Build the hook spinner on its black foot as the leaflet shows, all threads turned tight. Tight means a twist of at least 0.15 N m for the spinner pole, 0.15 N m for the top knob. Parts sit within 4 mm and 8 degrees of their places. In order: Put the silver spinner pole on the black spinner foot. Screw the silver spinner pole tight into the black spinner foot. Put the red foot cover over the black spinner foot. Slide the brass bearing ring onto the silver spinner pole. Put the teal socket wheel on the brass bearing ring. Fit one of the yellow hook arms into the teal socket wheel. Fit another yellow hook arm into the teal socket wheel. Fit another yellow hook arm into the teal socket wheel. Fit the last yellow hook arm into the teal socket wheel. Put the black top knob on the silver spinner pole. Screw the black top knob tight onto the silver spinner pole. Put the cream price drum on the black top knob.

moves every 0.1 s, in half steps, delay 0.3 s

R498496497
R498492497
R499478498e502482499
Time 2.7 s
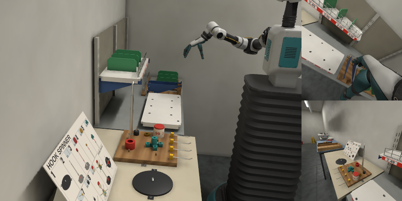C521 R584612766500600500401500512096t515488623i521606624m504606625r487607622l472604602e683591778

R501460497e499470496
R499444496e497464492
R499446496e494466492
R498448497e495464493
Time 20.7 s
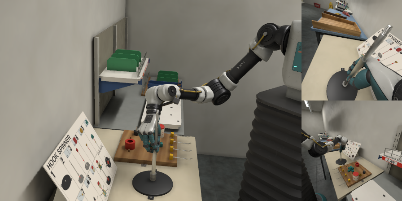C521 R518653520525595481441499420005t515536623i523553624m502558625r490543556l478542551e588612586

R506496505502588499500
R508496504503592501500t499517493m503483491
R508496504503594501500
R508496504502598499500t498517493m501484491
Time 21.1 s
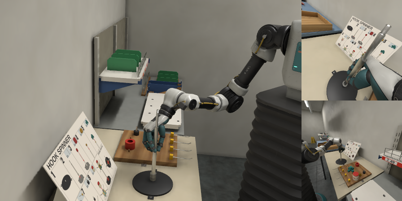C521 R518653520509595469405499470004t516536623i524553624m502558625r490543556l478542551e604620585

R508496502502604499500
R508496502502608499500
R509496503502610499500m500481490
R511496502503608498500
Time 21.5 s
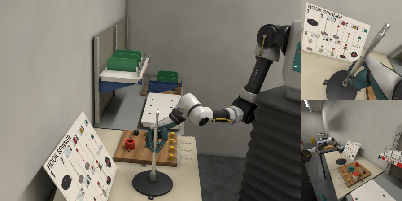C521 R518653520487595471408500538006t515536623i524554625m506560625r490543556l478542551e616625566

R510496500503608498500
R509496499502606499500
R509496499502606499500
R509496499502596499500
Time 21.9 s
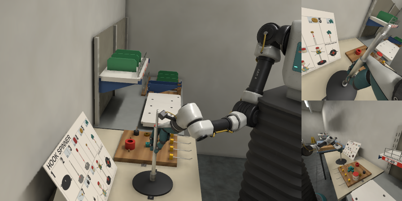C521 R517653520471595488462500593006t516535624i524554625m506558625r490543556l478542551e612620545

R508496497501588497500
R509494499501566497500
R510494500501532497500t498521492i499497499
hold
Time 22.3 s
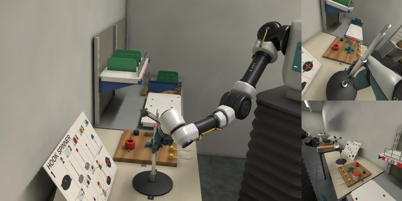C521 R517653521470595511534500594006t515534624i524553624m506557624r490543556l478542551e594606531

R510494500500502500500
hold
hold
R504494499500500500500
